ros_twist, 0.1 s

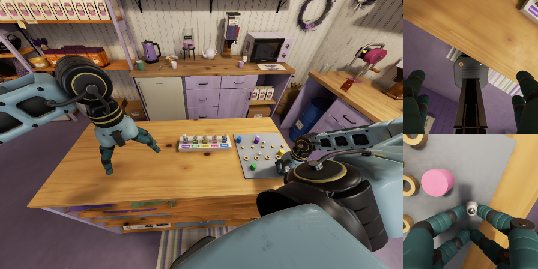R 162 -549 32, 0 0 -100, -98 19 0, 11, tips 19 -12 131, 19 15 131, -19 5 131, -19 -7 130. L 409 8 313, 0 0 -100, 0 -100 0, 112, tips 19 66 131, 19 -66 131, -19 -66 131, -19 66 131. Head -33 47. Camera 111 -37 638, 57 -37 -73, -54 -84 0

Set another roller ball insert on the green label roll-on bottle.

right_twist: {linear: {x: 0.050, y: 0.039, z: 0.100}, angular: {x: -0.01, y: -0.01, z: -0.09}}
right_gripper: {position: 0.000}
right_thumb: {thumb_x: 0.000, thumb_y: 0.000, thumb_z: 0.000}
right_index: {index_x: 0.000, index_y: 0.000, index_z: 0.000}
right_middle: {middle_x: 0.000, middle_y: 0.000, middle_z: 0.000}
right_ring: {ring_x: 0.000, ring_y: 0.000, ring_z: 0.000}
left_twist: {linear: {x: 0.000, y: 0.000, z: 0.000}, angular: {x: 0.00, y: 0.00, z: 0.00}}
left_gripper: {position: 0.112}
left_thumb: {thumb_x: 0.000, thumb_y: 0.000, thumb_z: 0.000}
left_index: {index_x: 0.000, index_y: 0.000, index_z: 0.000}
left_middle: {middle_x: 0.000, middle_y: 0.000, middle_z: 0.000}
left_ring: {ring_x: 0.000, ring_y: 0.000, ring_z: 0.000}
head: {pan: 0.00, tilt: 0.00}
